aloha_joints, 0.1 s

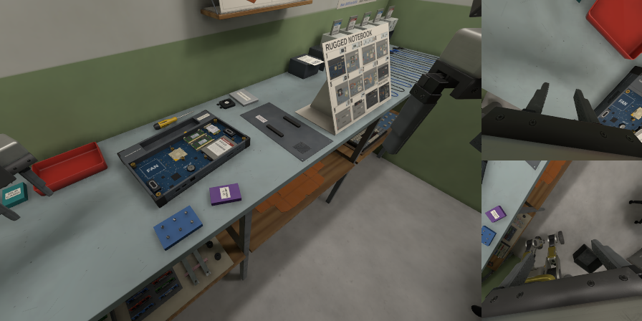R joints -14 121 38 125 -53 88 -131, 307 -263 1140, 0 0 -100, 0 -100 0, 110. L joints 76 89 -77 117 -91 90 90, 338 401 977, 0 1 -100, 88 -48 0, 49. Torso joints 436. Base. Camera 120 -2 1310, 69 -2 -72, -3 -100 0
[1.329, 1.550, -1.339, 2.048, -1.584, 1.568, 1.564, 0.45, -0.245, 2.118, 0.661, 2.185, -0.934, 1.540, -2.285, 1.00, 0.436, 0.000, 0.000, 0.000]

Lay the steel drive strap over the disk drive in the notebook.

[1.329, 1.549, -1.339, 2.048, -1.585, 1.570, 1.565, 0.45, -0.243, 2.115, 0.661, 2.187, -0.935, 1.540, -2.285, 1.00, 0.436, 0.000, 0.000, 0.086]
